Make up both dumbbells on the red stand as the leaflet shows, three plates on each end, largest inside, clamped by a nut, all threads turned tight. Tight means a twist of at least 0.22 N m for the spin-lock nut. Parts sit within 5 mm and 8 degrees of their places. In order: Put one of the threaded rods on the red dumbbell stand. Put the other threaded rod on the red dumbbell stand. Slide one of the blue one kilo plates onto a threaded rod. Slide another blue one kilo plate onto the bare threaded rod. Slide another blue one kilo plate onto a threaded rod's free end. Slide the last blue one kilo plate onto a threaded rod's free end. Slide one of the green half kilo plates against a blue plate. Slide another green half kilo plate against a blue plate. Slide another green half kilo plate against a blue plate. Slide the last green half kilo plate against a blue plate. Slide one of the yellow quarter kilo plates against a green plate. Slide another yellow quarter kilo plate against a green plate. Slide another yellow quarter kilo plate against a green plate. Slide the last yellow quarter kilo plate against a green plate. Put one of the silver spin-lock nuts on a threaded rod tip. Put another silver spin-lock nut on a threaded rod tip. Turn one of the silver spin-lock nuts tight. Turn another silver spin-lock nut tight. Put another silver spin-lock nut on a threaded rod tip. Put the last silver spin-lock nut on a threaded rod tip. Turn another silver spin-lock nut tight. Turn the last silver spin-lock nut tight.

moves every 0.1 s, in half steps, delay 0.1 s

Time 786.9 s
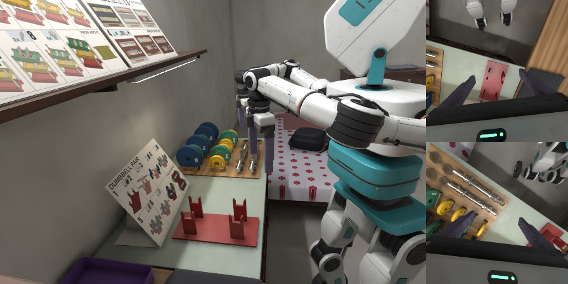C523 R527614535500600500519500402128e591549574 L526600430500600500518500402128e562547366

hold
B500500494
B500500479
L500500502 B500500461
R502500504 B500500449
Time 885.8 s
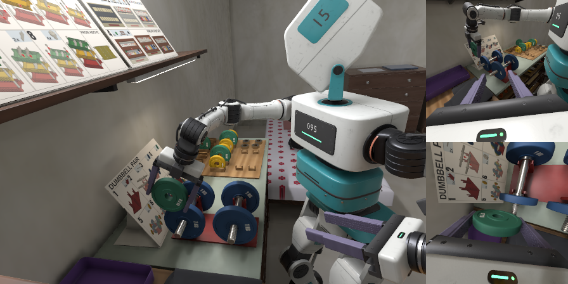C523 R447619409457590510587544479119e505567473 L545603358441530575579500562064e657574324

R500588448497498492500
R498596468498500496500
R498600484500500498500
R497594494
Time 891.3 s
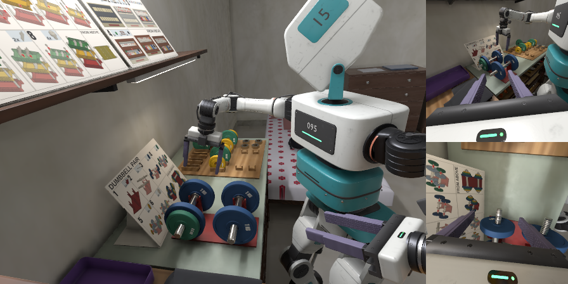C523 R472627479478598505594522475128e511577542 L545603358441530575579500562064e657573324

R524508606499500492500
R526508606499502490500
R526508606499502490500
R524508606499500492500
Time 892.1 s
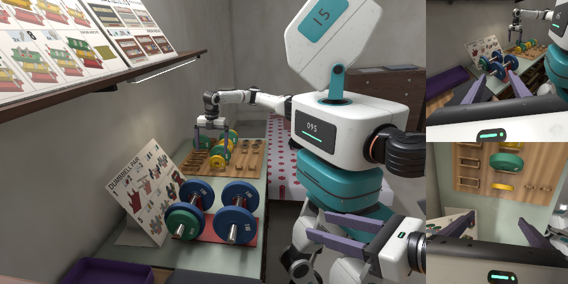C523 R482631526490600502596510474128e543578571 L545603358441530575579500562064e657573324

R524506604499500492500
R524506606499502492500
R523508602499502492500
R520518588499500494500e535502510
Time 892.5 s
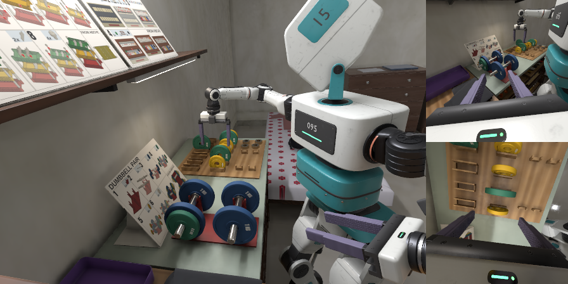C523 R488632549497600500596503474128e557577576 L545603358441530575579500562064e657573324

R516526569502500496500e525506507
R508522539
R504516516
hold
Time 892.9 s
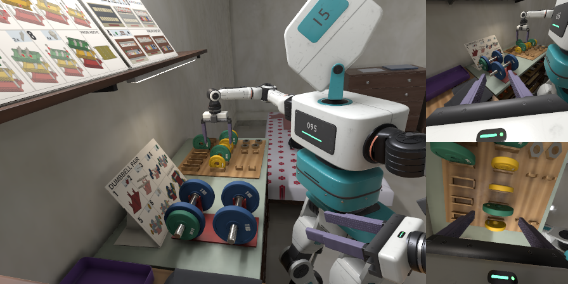C523 R490636561500600500597500474128e564578577 L545602358441530575579500562064e657573324

hold
R500500500500500498500
hold
R500500500500500500500
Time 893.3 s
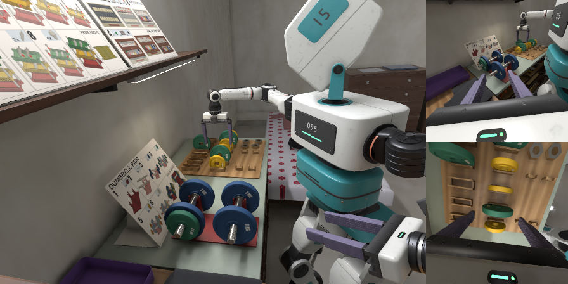C523 R491637562500600500597500474128e564578577 L545603358441530575579500562064e657573324

R500502500
R502516500
R504536498500502502500
R502564500
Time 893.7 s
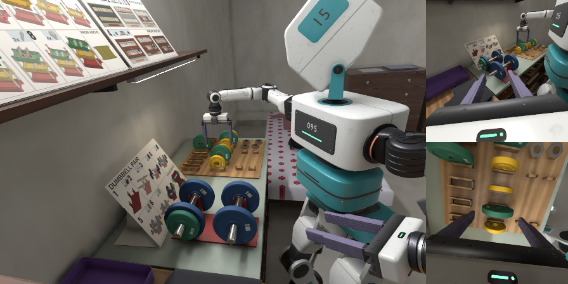C523 R491639562500600500597500474128e564578577 L545603358441530575579500562064e657573324

R500584500
R500586500
R500572500
R500550500
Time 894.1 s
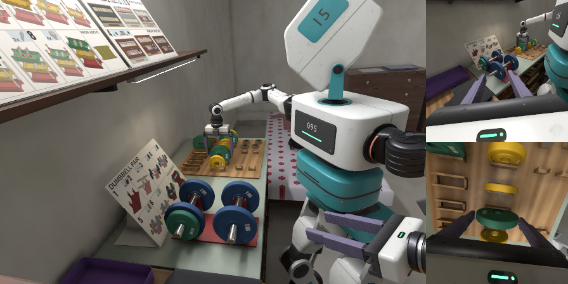C523 R491655562500600500596500473128e564577577 L545603358441530575579500562064e657573324

R500530500
R500514500
hold
hold
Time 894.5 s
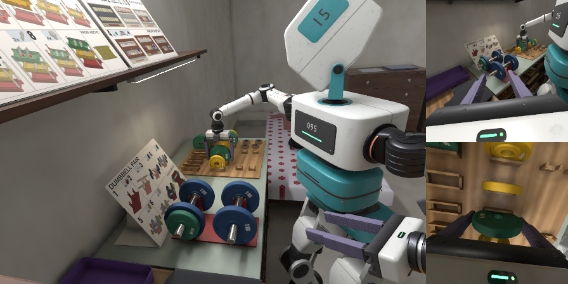C523 R491663562499600500596501473128e563577577 L545603358441530575579500562064e657573324

R500498500500500500476
hold
hold
R500500500
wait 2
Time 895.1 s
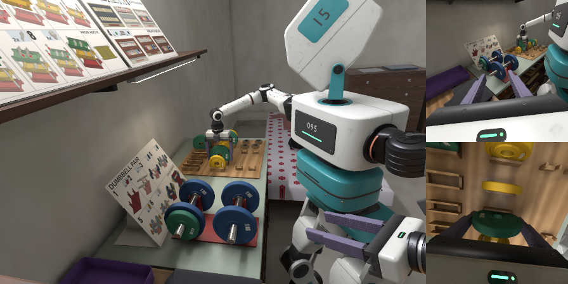C523 R491663562499600500596501473119e563577577 L545603358441530575579500562064e657573324

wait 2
R500478500
R500452498
R499420488
R499398476
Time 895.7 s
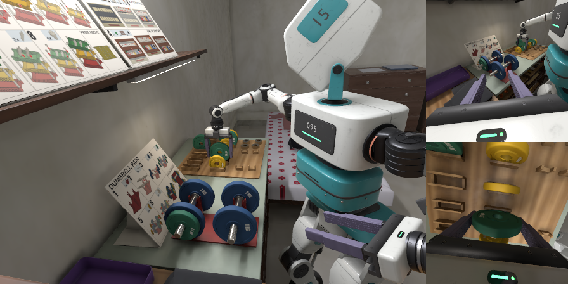C523 R491657562500600500596500473119e564577577 L545603358441530575579500562064e657573324

R499396456
R499408438
R499428418500498500500
R499446403500498502500
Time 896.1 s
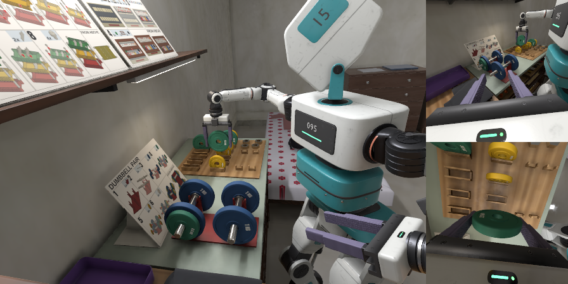C523 R491638553499600500596501473119e562577577 L545603358441530575579500562064e657573324

R502464395
R502474391
R500480391
R500480389498498502500e428500470
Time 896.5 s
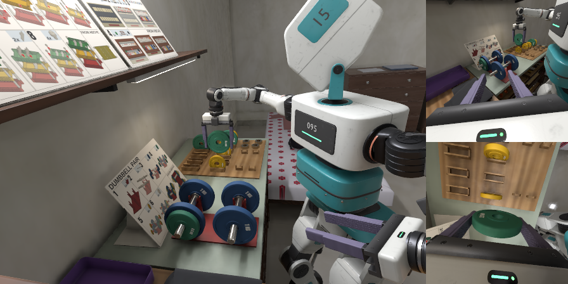C523 R491629528498600501596502473119e551578574 L545603358441530575579500562064e657573324

R502480389e426492464 Le500494502
R502480389
R500480391500500502500
R502480391
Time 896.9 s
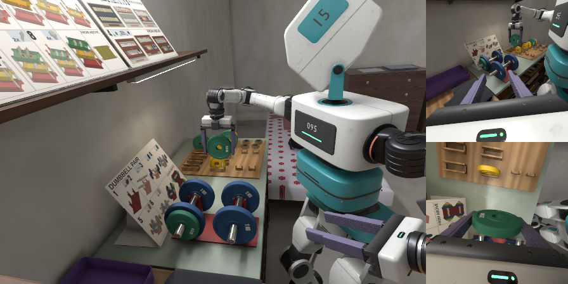C523 R491625503497600501597503474119e534577566 L545603358441530575579500562064e657572324

R502478391500498502500
R500478389
R500480389498498502500e435480419
R502482391e444468416 Le500508500
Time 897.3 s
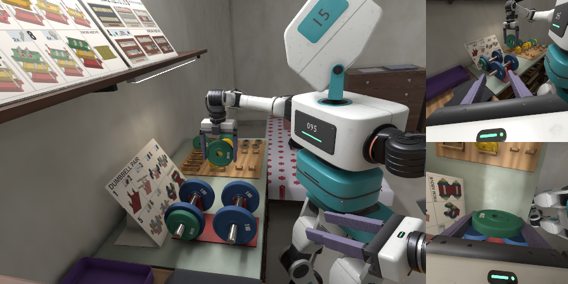C523 R492621482496600502597504475119e516575550 L545603358441530575579500562064e657572324

R502480391e452462409
R500480389500500502500e457468404
R500482391500500504500e465474401
R502486391e473482400
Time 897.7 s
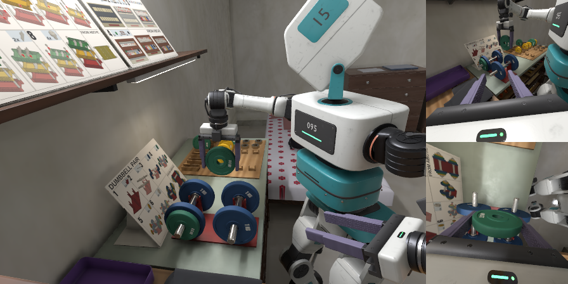C523 R492617455495600502597506475119e505568529 L545603358441530575579500562064e657573324

R502488389498498502500e481484398
R500490389498498502500e488486397
R500490389e498482394
R500490389498498504500
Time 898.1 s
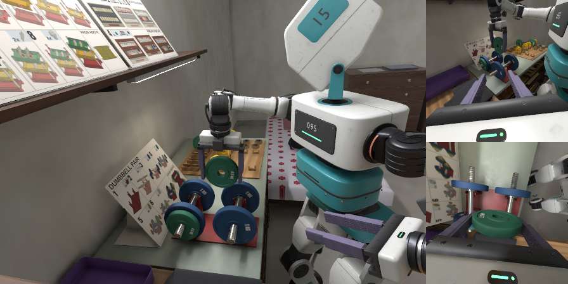C523 R492616430494600502597507476119e500564505 L545603358441530575579500562064e657573324

R500494389
R500502393
R501526399500500502500
R500550407
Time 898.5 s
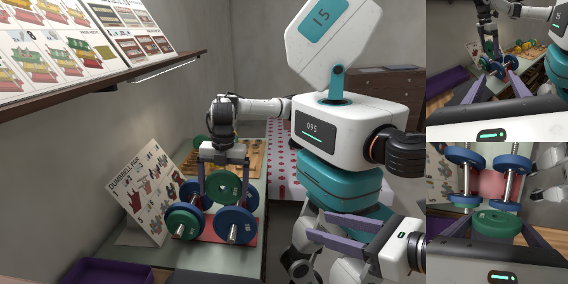C523 R493616406492600502597508476119e503562481 L545603358441530575579500562064e657573324

R499568416498500504500
R498578430e525536437
R499592454498498502500e516542460
R498600478e504560481
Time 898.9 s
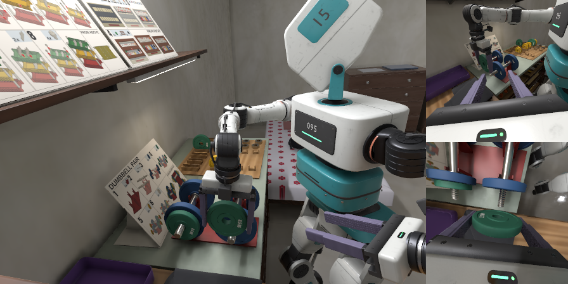C523 R493632389491600503597510476119e510569462 L545603358441530575579500562064e657573324

R497600494e498560496
R496588500
R498556502
R500522500
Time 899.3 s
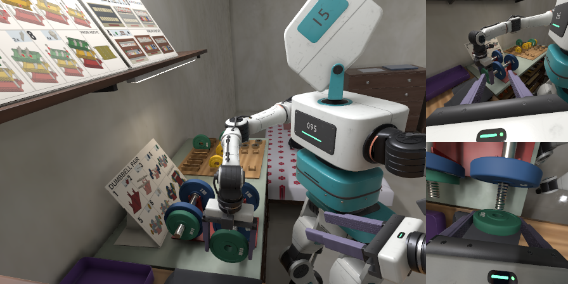C523 R493653387491600502597510477119e510581460 L545603358441530575579500562064e657573324

R500504502
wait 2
R500496500
R500496502
R503494508502500500500
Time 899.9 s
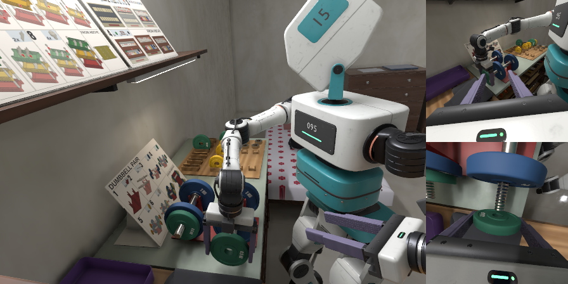C523 R493655387490600502597510477119e510583460 L545603358441530575579500562064e657573324

R506490515
R508490521502500500500
R507494523
R504496522
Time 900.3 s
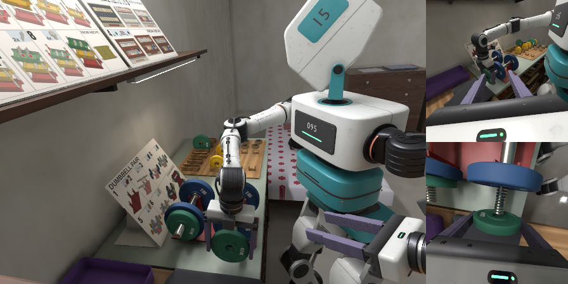C523 R494654389490599503597510477119e509582463 L545603358441530575579500562064e657573324

R506496519
hold
hold
R500498500
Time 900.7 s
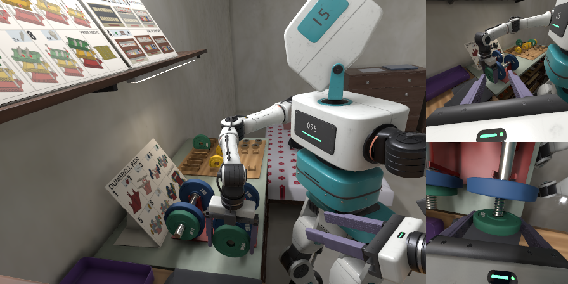C523 R495654394490599503597510477119e507582467 L545603358441530575579500562064e657573324

hold
R500498504
R504496518
R508496533
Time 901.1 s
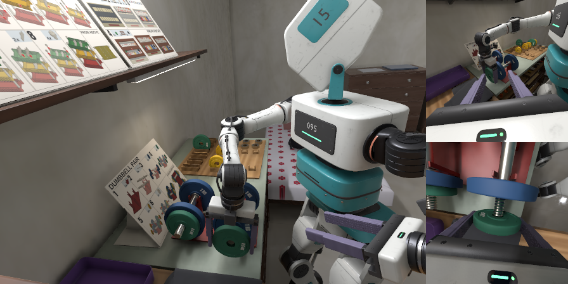C523 R495654394491599503597510477119e507583467 L545603358441530575579500562064e657573324

R511496545
R513496549
R510496539e488492534
R507500523502500498510
